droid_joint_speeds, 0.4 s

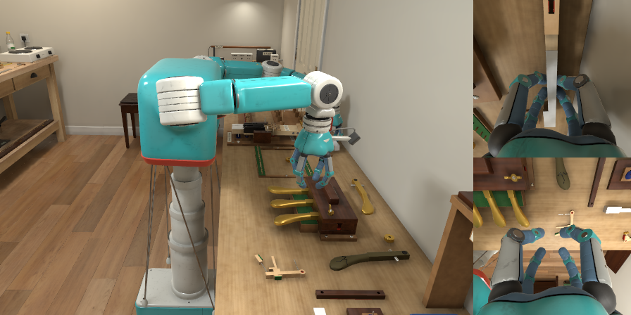R joints 88 107 -80 103 -72 92 -30, 363 -525 1069, -1 0 -100, -70 -71 0, 36, tips 0 -25 123, 25 0 123, 0 24 123, -24 0 123. L joints 81 37 -82 53 -90 72 78, 630 241 875, 13 0 -99, 70 71 9, 16, tips 0 14 122, 16 0 122, 0 -16 123, -14 0 122. Torso joints 434. Base. Camera 181 -1276 1460, 1 91 -41, 100 0 2

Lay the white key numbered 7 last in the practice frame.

[0.00, 0.00, 0.00, 0.00, 0.00, 0.00, 0.00, 0.72, 0.000, 0.000, 0.000, 0.000, 0.000, 0.000, 0.000, 0.000, 0.000, 0.000, 0.000, 0.000, 0.04, -0.24, 0.01, -0.22, 0.05, 0.09, 0.01, 0.99, 0.000, 0.000, 0.000, 0.002, 0.000, 0.000, 0.000, -0.002, 0.000, -0.003, -0.001, 0.002, 0.000, 0.000, 0.000, 0.000]
